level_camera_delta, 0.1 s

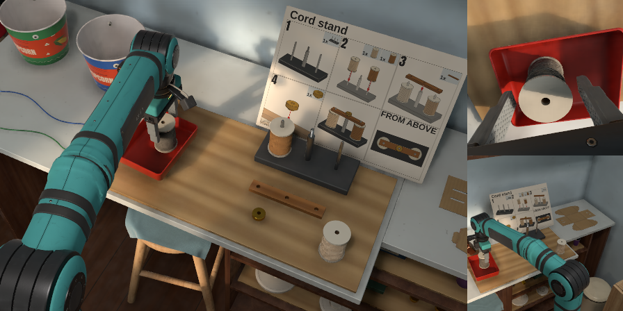R -151 1037 873, 0 100 0, -43 0 -90, 74. Camera 1123, 1 80 60, 100 -1 0

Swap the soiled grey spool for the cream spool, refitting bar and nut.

R505471496500500500506
